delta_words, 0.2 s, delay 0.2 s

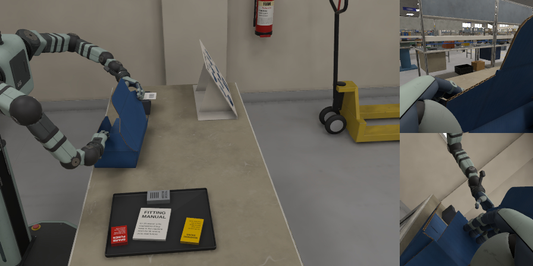R -397 884 1420, 2 79 61, 5 -61 79, 68, tips 13 0 104, 18 80 106, 3 81 105, -11 79 102. L -308 801 1693, 0 59 -80, -97 21 16, 50, tips 12 -8 104, 18 -71 105, 3 -71 105, -10 -71 102. Base. Camera 975, -1 50 86, 100 1 0

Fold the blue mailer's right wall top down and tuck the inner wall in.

R down 14 near 1 tipnear 17 tipleft 1 close 21t500511500i500491500m500489500r500489501 L left 41 down 17 away 3 tipright 8 close 1t500500500i500500500m500500500 B500500500
